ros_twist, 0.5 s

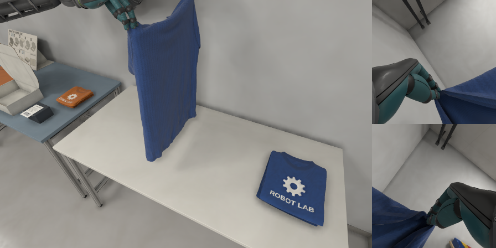R 772 -244 1546, 67 1 -74, 74 0 67, 0, tips 17 40 125, 22 52 126, 8 51 126, -12 47 121. L 772 135 1556, 68 -1 -74, -74 0 -68, 0, tips 16 -44 124, 22 -53 126, 4 -46 124, -13 -47 122. Base. Camera 1195 -740 1745, -32 65 -69, 90 44 0

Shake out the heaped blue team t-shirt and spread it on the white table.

right_twist: {linear: {x: 0.008, y: 0.000, z: -0.076}, angular: {x: 0.00, y: 0.07, z: 0.00}}
right_gripper: {position: 0.000}
right_thumb: {thumb_x: 0.000, thumb_y: 0.000, thumb_z: 0.000}
right_index: {index_x: 0.000, index_y: 0.000, index_z: 0.000}
right_middle: {middle_x: 0.000, middle_y: 0.000, middle_z: 0.000}
right_ring: {ring_x: 0.000, ring_y: 0.000, ring_z: 0.000}
left_twist: {linear: {x: 0.009, y: 0.001, z: -0.076}, angular: {x: 0.00, y: 0.06, z: 0.00}}
left_gripper: {position: 0.000}
left_thumb: {thumb_x: 0.000, thumb_y: 0.000, thumb_z: 0.000}
left_index: {index_x: 0.000, index_y: 0.000, index_z: 0.000}
left_middle: {middle_x: 0.000, middle_y: 0.000, middle_z: 0.000}
left_ring: {ring_x: 0.000, ring_y: 0.000, ring_z: 0.000}
cmd_vel: {linear: {x: 0.000, y: 0.000}, angular: {z: 0.000}}
